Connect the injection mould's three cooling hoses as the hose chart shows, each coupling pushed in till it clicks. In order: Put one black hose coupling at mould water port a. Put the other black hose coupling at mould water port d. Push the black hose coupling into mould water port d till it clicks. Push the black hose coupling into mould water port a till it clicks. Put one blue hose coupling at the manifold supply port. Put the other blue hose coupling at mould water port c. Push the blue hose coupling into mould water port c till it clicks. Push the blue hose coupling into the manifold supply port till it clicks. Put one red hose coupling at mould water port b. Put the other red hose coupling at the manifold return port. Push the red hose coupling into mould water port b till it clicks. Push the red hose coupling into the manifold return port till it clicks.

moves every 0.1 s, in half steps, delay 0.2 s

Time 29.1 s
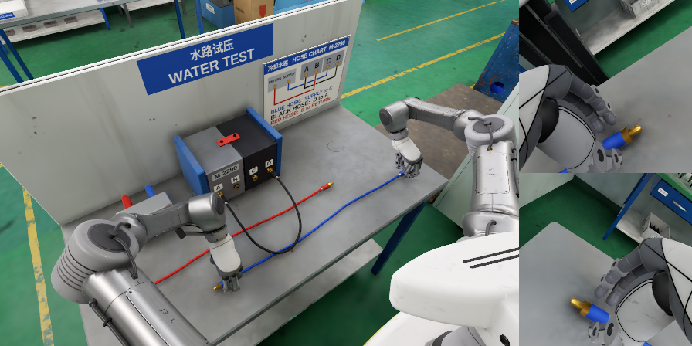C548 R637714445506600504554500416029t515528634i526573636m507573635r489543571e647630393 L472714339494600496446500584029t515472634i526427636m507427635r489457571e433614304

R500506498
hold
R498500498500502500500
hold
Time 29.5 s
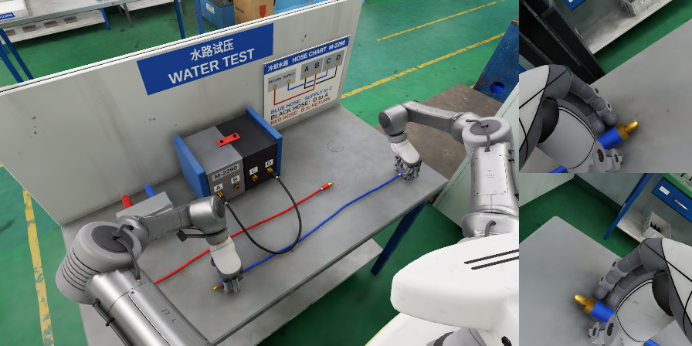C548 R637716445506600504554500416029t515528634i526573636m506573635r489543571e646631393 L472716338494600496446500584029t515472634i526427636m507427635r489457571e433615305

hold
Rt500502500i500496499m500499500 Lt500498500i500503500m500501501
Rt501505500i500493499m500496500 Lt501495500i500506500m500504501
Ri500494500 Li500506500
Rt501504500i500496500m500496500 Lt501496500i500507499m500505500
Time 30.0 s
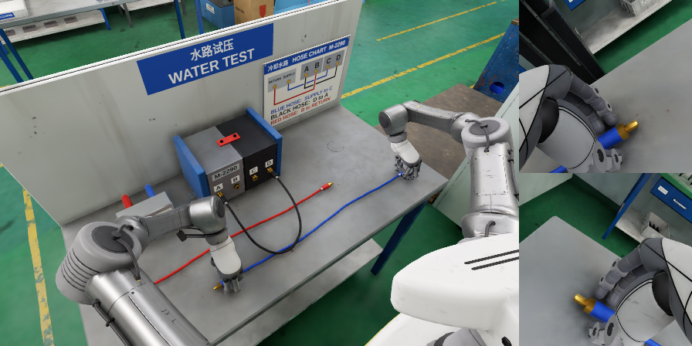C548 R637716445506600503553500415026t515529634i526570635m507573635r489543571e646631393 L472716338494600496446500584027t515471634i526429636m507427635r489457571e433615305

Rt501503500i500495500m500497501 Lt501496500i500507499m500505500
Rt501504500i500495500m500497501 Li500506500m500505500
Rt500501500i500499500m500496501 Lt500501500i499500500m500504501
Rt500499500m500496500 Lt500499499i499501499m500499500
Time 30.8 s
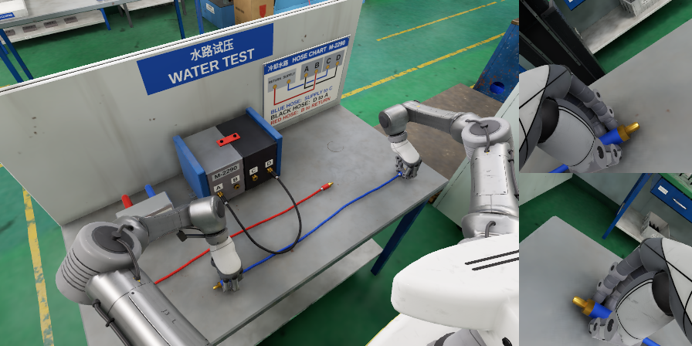C548 R637716445506600503553500415015t515532634i526564636m507563635r489543571e646631393 L472716339494600496446500584014t516465634i525436636m507435635r489456571e433615305

Rt503527490i498486495m499489495r500500497 Lt502474490i497515494r500500497
R500490498t503526490r500500497 L498492496t502474490r500500497
R498480498t502526490r500500497 L498480498t502474490r500499497
R492462496502496500500t502525490r500500497 L496464500500502500500t502474490r500499497
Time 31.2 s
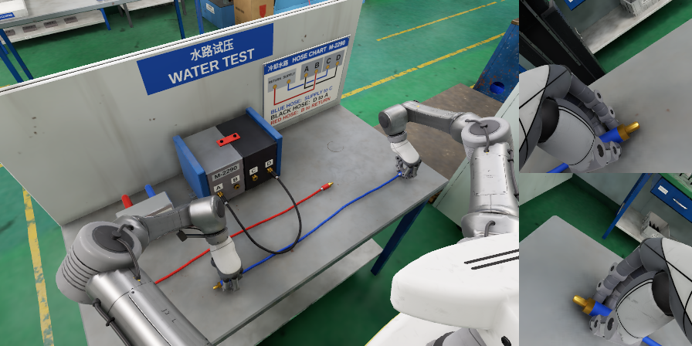C548 R637716445506600503553500415012t516536634i526563636m507564635r489543568e646631393 L472716339494600496445500584012t516464634i526437636m506436634r489456566e433615305

R480450494502492502500t502525490r500501497e496468500 L492454502502506500500t502474490r500499497
R454450492500484504500t502525490r500501497e486468504 L482454510504516498500t502474490r500499497
R426458490500476506500t502525490m500488495r500501497e480480508 L472458520506526498500t502474490
R404464490500468506500t502525490 L464464530506532498500t502474490r500499498
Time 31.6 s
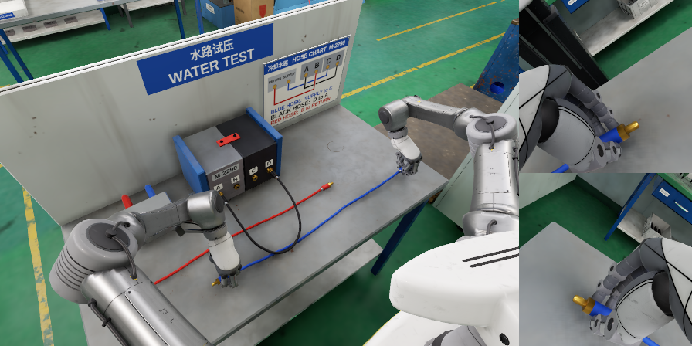C548 R634708445505600505557501418012t516536634i526563636m506564635r489544564e647625392 L471708340494600497449499586012t516464634i525437636m506436634r489455562e433609303

R392468490502464508500t502525490i497485494r500501498 L460470534508536498500t502474490r500499499
R388468490502462508500t502525490 L458472534508540498500t501474490
R390468488500462508500t502525490r500502499 L458468534510540500500t501474490
R390468488500462510500t502525490 L458468534510538500500t501474490
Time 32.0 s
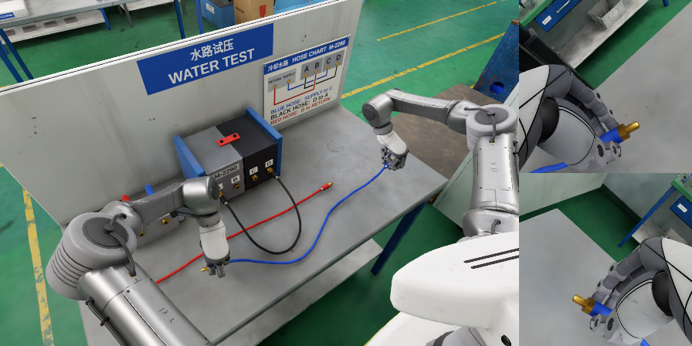C548 R612701444498600506575505434011t516536634i527563635m507564635r489545561e641621395 L463701347497600504471495596012t516464634i525437636m506436634r489454560e435606304

R390470488500462510500t502525490 L458470534508538500500t501474490
R392472486500462508500t502525490 L460474532508538500500t501474490e514488510
R392476482502464508500t502525490 L462478528508538498500t501474490e510486504
R394482474502468510500t502525490 L466484520508534498500t501474490
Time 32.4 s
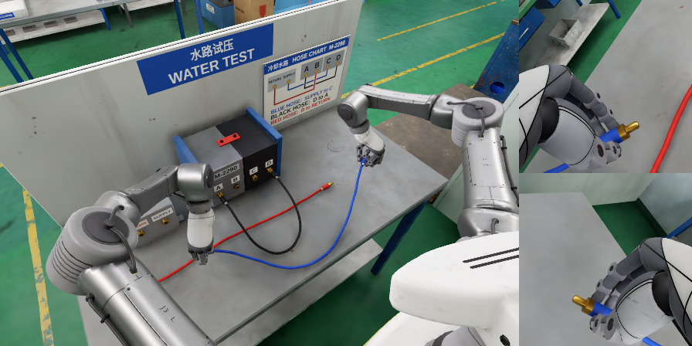C548 R588695441490599505591511459011t516536634i527563635m507564635r489547560e630619398 L454694355500599510500490599012t516464634i525437636m506436634r489454560e437602304

R398490466502470508500t502525490e440492512 L470490512508532500500t501474490
R402494462502470508500t503525490e438496512 L472494508508530500500t501475490
R402496460500470508500t503525490 L474498508508528500500t500475490
R402498458500472506500t503525490 L474498506508528500500t500475490
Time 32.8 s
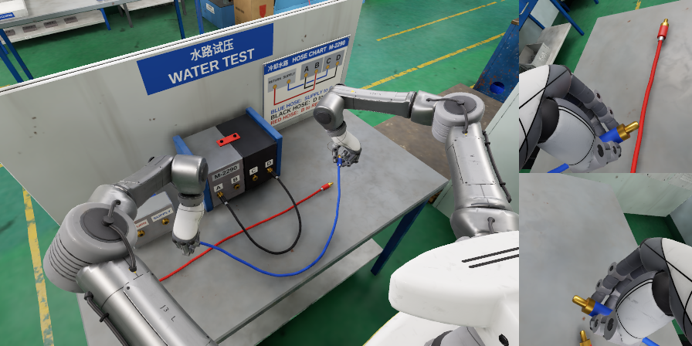C548 R565692436484599503597516483011t516536634i527563635m507564635r489547560e619617400 L447692360505599515525484596012t516464634i525437636m506436634r489454560e436600302

R402498460500472506500t503525490 L476498506506530498500t500475490
R402498458502470508500t503525490 L476498506506530498500t500475490
R402498458502472508500t503525490 L476498504508528500500t500475490
R402496460500472508500t503525491 L476498504508528500500t500475490
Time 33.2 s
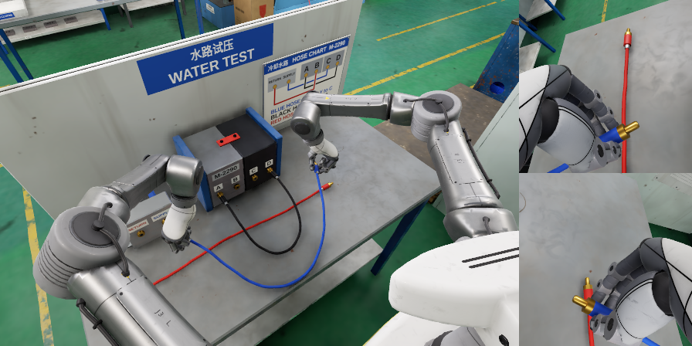C548 R543692427479598499598521504011t516536634i527563635m507564635r489547560e605618402 L442692362510598518545479587012t516464634i525437636m506436634r489454560e434599300

R404496460500472508500t503525491 L474498506506528498500t500475490
R404498460502472508500t503525490 L474500506506528498500t500475490
R406500462502472508500t503525490i496486494 L476500506506528500500t499475490
R420508468502472506500t503525490 L480506508506526500500t499475490
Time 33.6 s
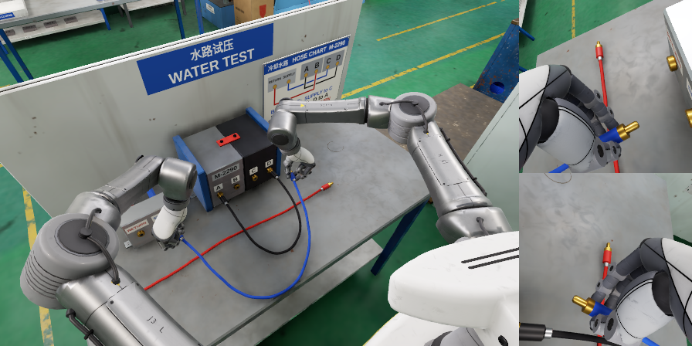C548 R521692418475597494593526525012t516536634i527563635m507564635r489547560e590619401 L436692364515597520562474574012t516464634i525437636m506436634r489454560e432599296

R438518478502474506500t503525490 L484516508506524498500t499475490
R462526492502478506500t503525490 L488526508506522498500t499475490
R482532500500482506500t503525490 L492532506506518500500t499475490
R494528504500488504500t503525490 L496526504504512500500t499475490
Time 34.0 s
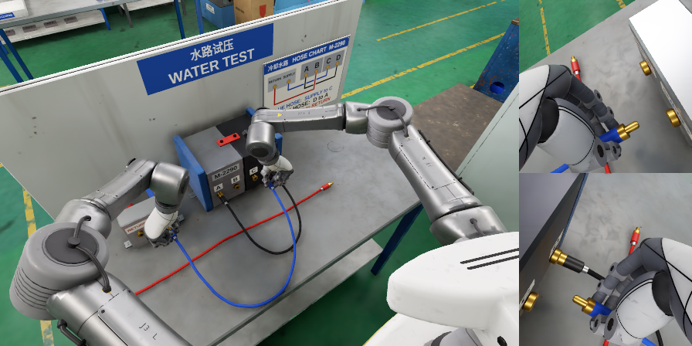C548 R505695412473596490585529544011t516536634i526563635m507564635r489547560e579621399 L432695366521596521575471559012t516464634i525437636m506436634r489454560e429601294

R498518502500492504500t503525490 L500518502502508500500t499475490
R500506500t503525490 L502508500t499475490
Rt503525491 Lt498475490
R504498498t503525491 Lt498475490
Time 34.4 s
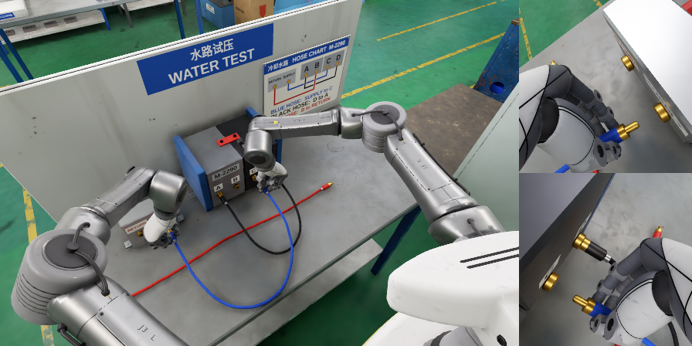C548 R502700413471595487580531551011t516536634i526563635m507564635r489547560e579624400 L430701367523595521580469552012t516464634i525437636m506436634r489454560e428604294

Rt503525490 Lt498475490
Rt503525490 Lt498475490
Rt503525490 Lt498475490
R504498500t503525490 L502496500t498475490
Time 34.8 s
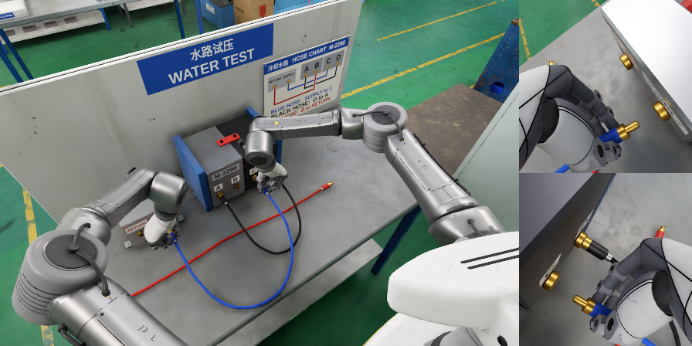C548 R503700413471595487580531551011t516535634i526563635m507564635r489547560e580624400 L431701367523595521580469552012t516464634i525437636m506436634r489454560e428604294

Rt503525491 Lt498475490
Rt503525491 Lt498475490
Rt503525491 Lt497475490
Rt503525490 Lt497475490
Rt503525490 Lt497475490
R500498502t503525490 L500498502t497475490
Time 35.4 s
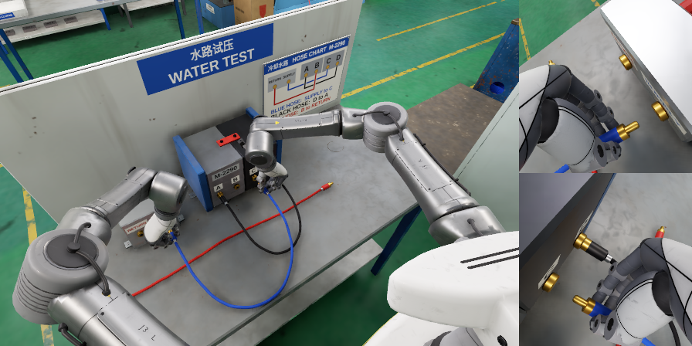C548 R503700413471595487580531551012t516535634i526563635m507564635r489547560e580624400 L431700367523595521580469552012t516464634i525437636m506436634r489454560e429604294

R496500510t503525491 L496498508t497475490
R492500516500502498500t503525491m499488494 L494498512t497475490
R492500518500504498500t503525491 L492500516500498500500t497475490
R492498516t503525491 L492500514t497475490
R492498512t503525491 L494498510t497475490
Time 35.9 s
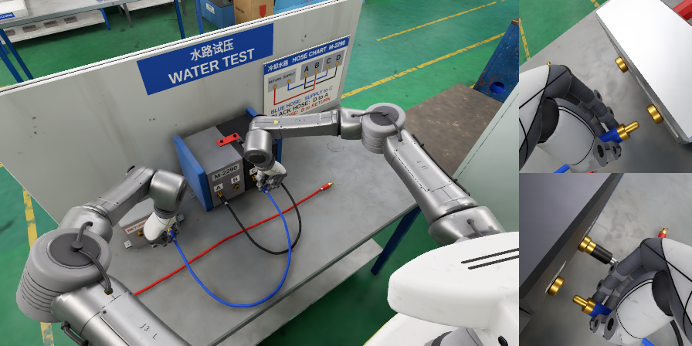C548 R501701416472595487581531550012t516535634i526563635m507564635r489547560e577625399 L429700369523595521580469552012t516464634i525437636m506436634r489454560e429605296

R494498510t503525491i497486495 L494496508500500500500t496475490
R496498508t503526491 L496496508t496475490
R498498506t503525490 L498498506t496476490
Rt503525490 L500498502t496476490
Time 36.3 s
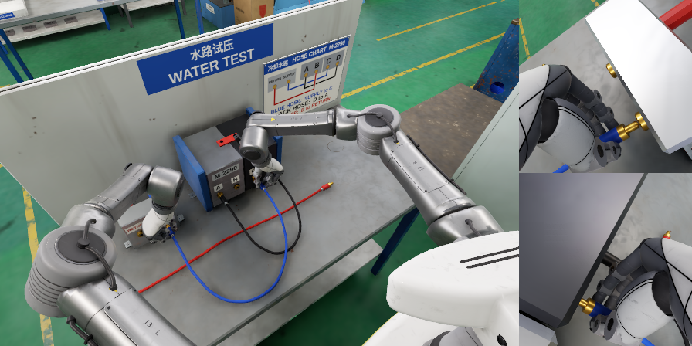C548 R500701419472595488581531550012t516535634i525563635m507564635r489547560e575625399 L427701372523595521579469553012t516464634i525437636m506436634r489454560e430606298

Rt503525490 Lt496476491
Rt503525490 Lt496475491
Rt503525490 Lt496475491
R500498500t503525490 L500498502t496475491
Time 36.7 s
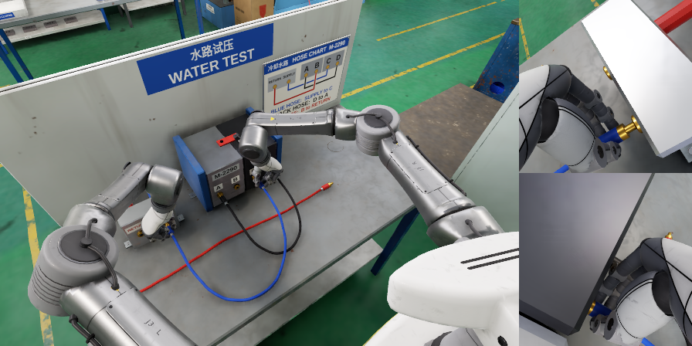C548 R499701420472595488581531550012t516535634i525563635m507564635r489547560e575625398 L427701373523595521579469553012t516464634i525437636m506436634r489454560e430607298

R498498506t503525491 L498498506t495475491
R496498510t503525491 L496498510t495475491i498514495
R494498512t503525490 L494498512t495475491
R494500512t503525490 L494498512t495475490
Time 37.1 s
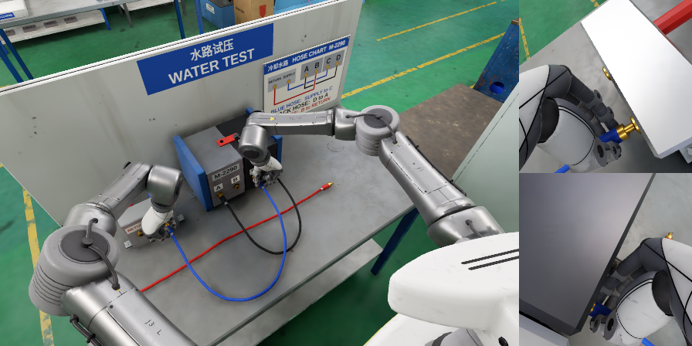C548 R499701420472595488581531550012t516535634i525563635m507564635r489547560e574625398 L427701373523595521579469553012t516464634i525437636m506436634r489454560e430607299

Rt503525490 Lt495475490
R498498504t503525491 Lt495475490
Rt503525491 Lt495475490
Rt503525491 Lt495475490
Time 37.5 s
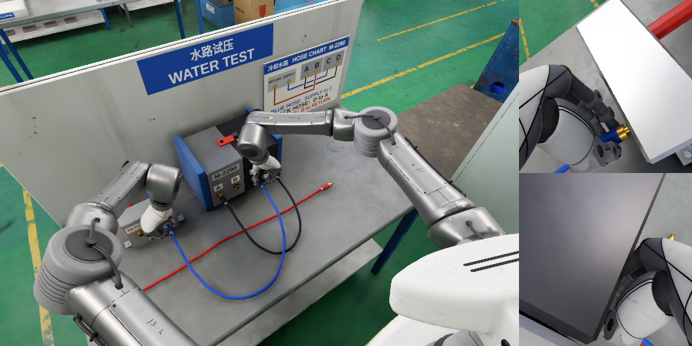C548 R498701421472595488581531550012t516535634i525563635m507563635r489547560e573626398 L426700374523595521579469553012t516464634i526437636m506436634r489454560e431608299

Rt501513496i499493497m499494497 L500500504t497487496i499507498m500505498
R502498502t500501500i501500500m500500501 L502500502t500500501i500501500m500501500
R504500496t500499500i500501500m500501500 L504500496t500501500i500499500m500499500e504496504
R508500490 L508500490
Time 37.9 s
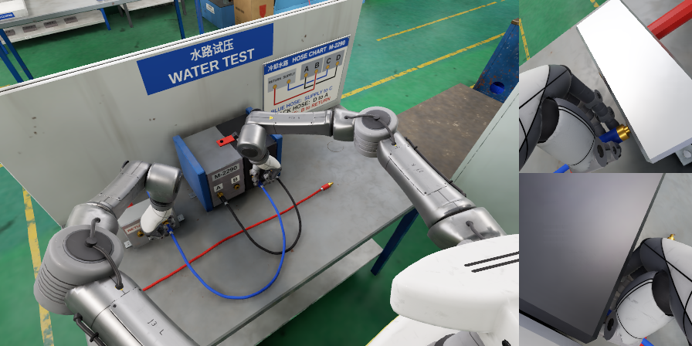C548 R498701421472595488581531550012t516534634i525563635m507564635r489547560e574626398 L426701374523595521579469553013t516465634i526436636m506436635r489454560e431608299

R512500484t500500499i499501500m500501499 L512500484t500500499i500499499m500499499
R514500480i500501500 L514500480i500499500m500499500
R512500482t499497500i500505500m500505500 L510498484t499504500i500495500m500496500
Rt499496500i500506500r500498505 Lm500497500
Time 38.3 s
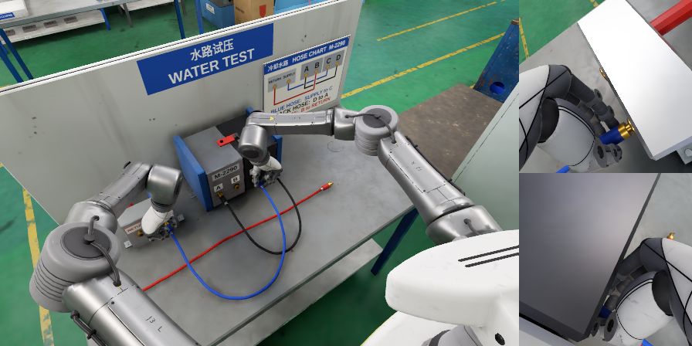C548 R499701420471595488581531550016t516532634i525565636m507565635r489547560e576625399 L427701373523595521579469553016t516467634i526435636m506434634r489454560e430606298

Lt500502500m500498500r500501502
Rt500501500r500499506 Li499498500m500499501r500501505
Rr500499506 Lm500499501r500501506
Rt501504501i501496500m500497501r500498506 Lt501496500i500506499m501502500r500502509
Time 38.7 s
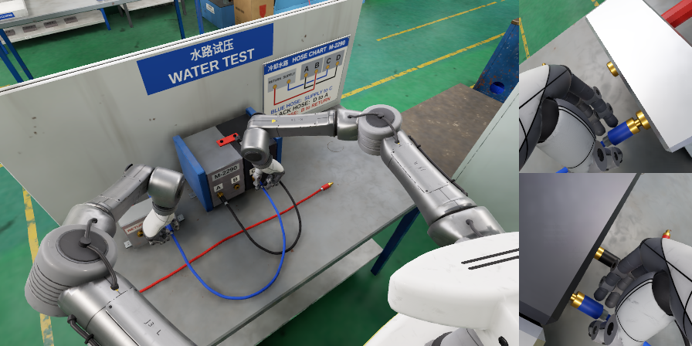C548 R500702418472595488581531550025t515529634i525570636m507570635r489545565e576625399 L428701372523595521579469553024t515470634i526430636m506431634r489454561e430605297

Rt501504501i501494500m500496501r500499504 Lm501505500
Rt501505500i500494500m500495500 Lt501496500i500506500m500505500
Rt500501500i500494500m500494500 Lt501496500i500504500m500505500
Ri500494500m500494500 Lt500501500i500499500m500505500
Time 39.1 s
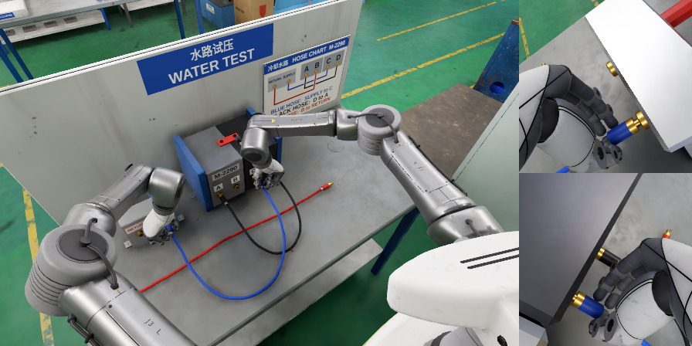C548 R500701418472595488581531550017t516533635i526566636m507567636r489543571e576625399 L428701371523595521579469553017t516467634i526435635m507434635r489457571e430605297

Ri500499500m500494500 Lm500505500
Ri499500499m500494499 Lm500505500
Rt501504499i499496499m500499499 Lm500505500
Rt502515496i499490497m499495497r500500498 Lm500506500
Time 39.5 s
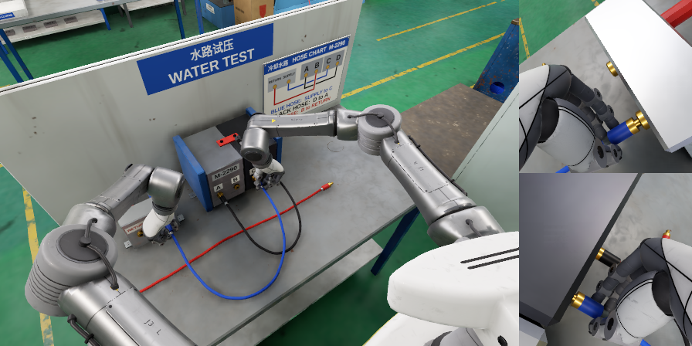C548 R501701418472595488581531550013t515532635i526563636m507560636r489544572e576625399 L428701371523595521579469553015t516468634i526434635m507440636r489457571e430605297

Rt503525492i498486496m499491495r500500497 Lm500506499
Rt504531488i496483493m499487493r500500497 Lt500498500m499502499
Rt503530488r500500497 Lt501487497i499506498m499507496r500500498
Rt503530488i496483493m498487493r500500497 Lt502477493i498511497m499511494r500500497
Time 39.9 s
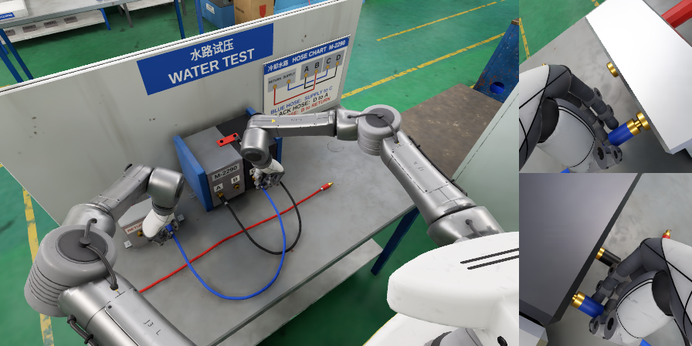C548 R500702418472595488581531550010t516534635i527562636m507559635r489544569e576625399 L428701371523595521579469553014t515469634i526434635m508443636r489457571e430605297

Rt503530488i497482493r500500497 Lt503471489i497513496m498515492r500500497
Rt503530488r500500497 Lt503471489i498512496m498515492r500500497
Rt503530488r500501497 Lt503472489r500500497
R500498500t504531488m498488494r500501497 L502498498t503471489r500500497
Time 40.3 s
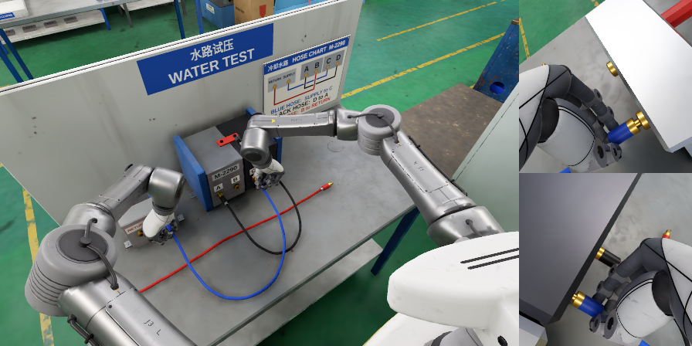C548 R500701418472595488581531550008t516535634i526562636m507557634r489544565e576625399 L428701372523595521579469552009t516466634i525438635m502443636r489457568e430605297

R498496504t504531488r500501497 L500496502t503471489i498512495m500516492r500499497
R496494508t504531488 L496496508t503471489r500499497
R492496514t504531488r500501499 L492496514t503471488i497513495r500499497
R490498518t504531488m500487494r499502499 L488496518t503470488m497516491r500499497
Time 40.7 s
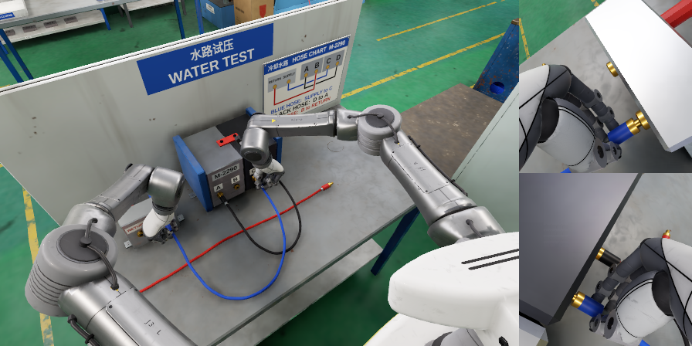C548 R500701418472595488581531550008t516535635i527562636m506557635r489545561e576625399 L428701372523595521579469552009t516465634i526438635m507444636r489456564e430606298

R486498524t504532488i496482493 L486498524t503470489
R486500524t504532487m500487493 L484500524t503470488m497515492r500499499
R488502520t504532487i495481493 L486500524t503470488i498513495r500498499
R488500520t504532487m499487493 Lt503470488
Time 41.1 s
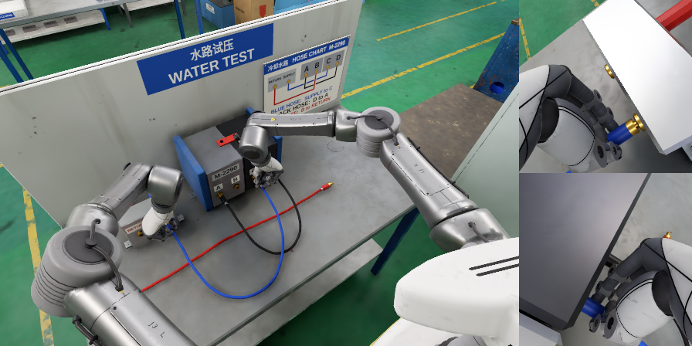C548 R499701420472595487581530550009t516535635i527562636m506557635r489547560e573626398 L427701373523595520579469553006t516465634i525439635m509446635r489455561e431608300

Rt504532487 Lt503470488m498515492
R492500516t504532487 L492500516t503470488
R494500510t504532487 L494500512t503470488
R498500504t504532487 L498500506t503470488m497515492
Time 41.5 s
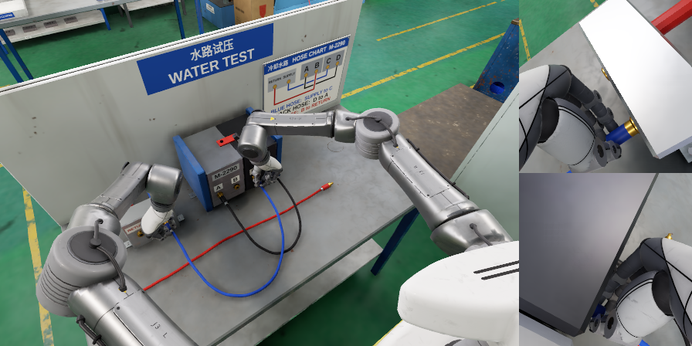C548 R499701420472595487581530550008t516534635i525562637m507557635r488547560e573626398 L427701373523595520580470552007t516465634i525439635m508446635r489453560e431608300

R502500498t504532487 L502498502t504469488
R502500498t504532487 L502498500t504469488
R502500498t504533487 L502498500t504469488
Rt504532487 Lt504469488
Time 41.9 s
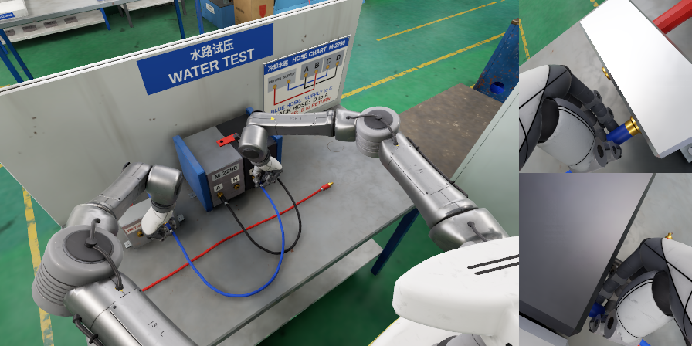C548 R499701420472595488581531550008t516534635i525561637m507557635r488547560e575626399 L427701373523595521579469552008t516465634i525438635m507445636r489453560e430607299

Rt504533487 Lt504469488
Rt504533487 Lt504469488
Rt503529489i497483493m498489494r500499501 Lt503472490i498512496m499513493r500501501
Rt501515495i499495497m499500498r501498505 Lt501485495i500502498m500501497r500502505
R500498498t499499499i501511500m500513500r501497508 Lt499501499i501492500m500486499r500503508
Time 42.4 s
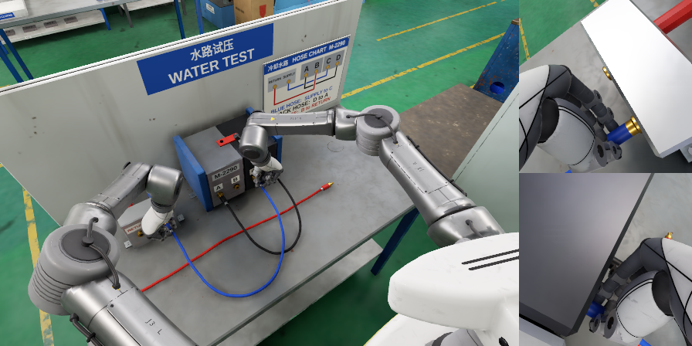C548 R499701420472595488581531550008t516534635i525561637m507557635r488547560e575625399 L427701373523595521579469552008t516466634i525438635m507445636r489453560e430606298

Rt499493499i501513499m500516500r500500507 Lt499507500i501489500m499482500r500500507
Rt499491500i500511499m500515501r500499506 Lt498509500i500489500m499484500r500501506
Ri499505499m500506501 Li500494500m500493500
Rt500498500i499501500 L502496496t500502500i500499500m500499500
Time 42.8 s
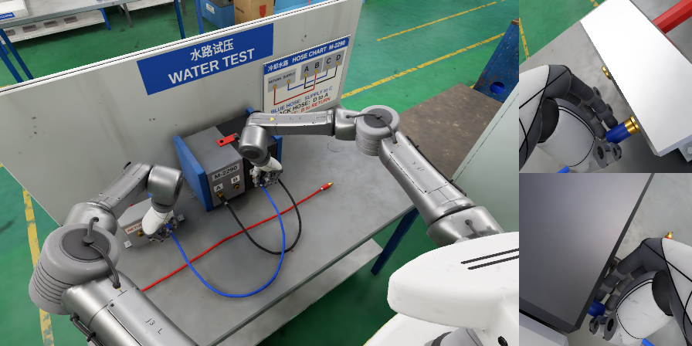C548 R499701420472595488581531550025t515531634i527572636m507571635r489545568e575625398 L427701373523595521579469553025t515469634i526429635m507429635r489455568e431606298

Ri500499500m500499500
Ri500499500
R502496500 L502496498
R504490498 L502490496
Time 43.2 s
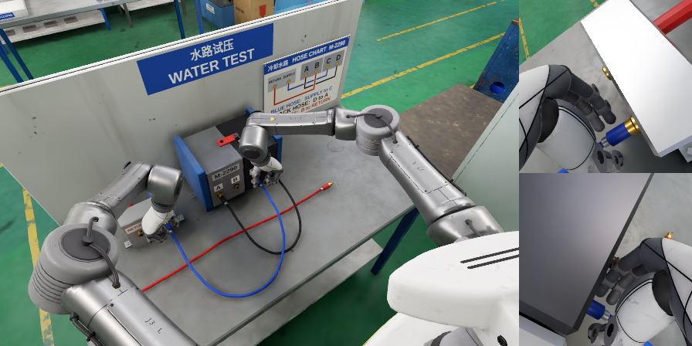C548 R499701420472595488581531550031t515527634i526574635m507575635r489543571e575625398 L427701373523595521579469553032t515473634i526426635m507426635r489456571e430606298

R510482496 L500480492
R514470488 L504470484
R516458478 L514460476
R514458470 L520458474
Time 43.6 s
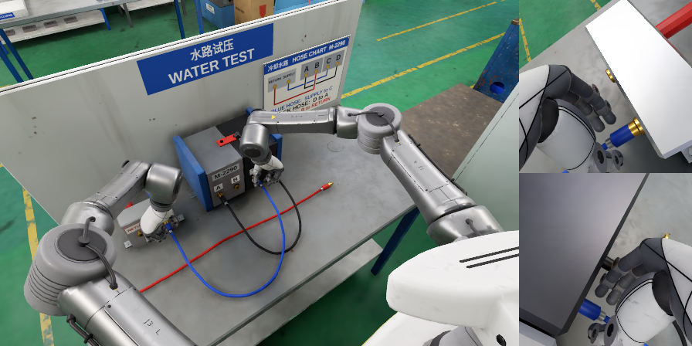C548 R501697419471595488581531550031t515527634i526574635m507574635r489543571e577623399 L427697372523595521579469553032t515473634i526426635m507426635r489456571e430603296

R512466470 L522464478
R506478478 L516476486
R502490490 L508490494
hold
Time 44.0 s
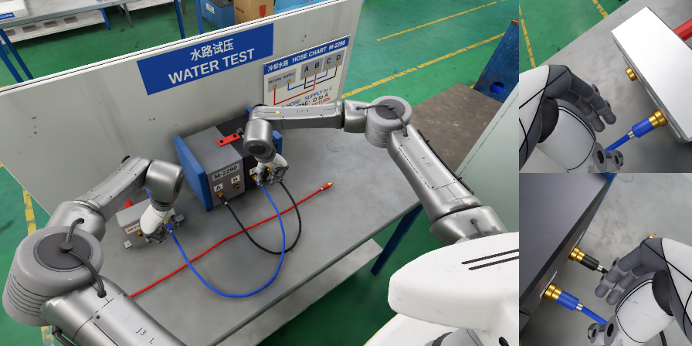C548 R503690413471595488581531550031t515527634i526574635m507574635r489543571e580618399 L431690367522595522579469553032t515473634i526426635m507426635r489456571e429598292

hold
hold
R510496498500506500500m500499500 L498496490498494500500t500499500m500501500
R520494502500516498500t500507499i500496499m500496499r500500499 L492494482496486500500t501493499i499503500m500503499r500500499
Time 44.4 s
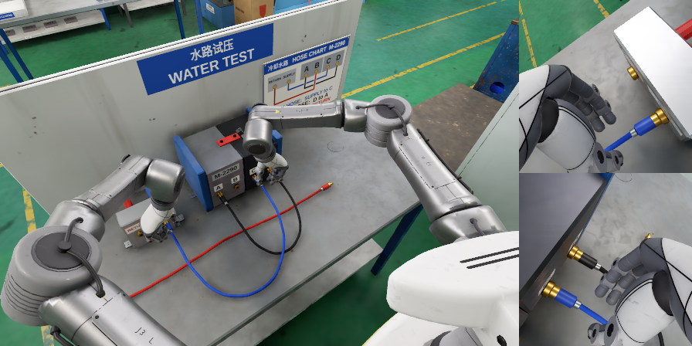C548 R503690413472595488581531550031t515527634i526574635m507574635r489543571e580618399 L431690367523595521579469553032t515473634i526426635m507426635r489456571e429598292

R534490506500528494500t500501500i500499500m500499500r500500501 L482490474494474502500t500499500i500501500m500501500r500500501
R548488508498538490500t500505499i500497499m500497499r500500499 L474488464492462504500r500500501
R560488510498548490500t500498501i500501501m500501501r500500501 L470488454490452504500e500498498
R566490512498554488500e516486500 L464490446488446504500
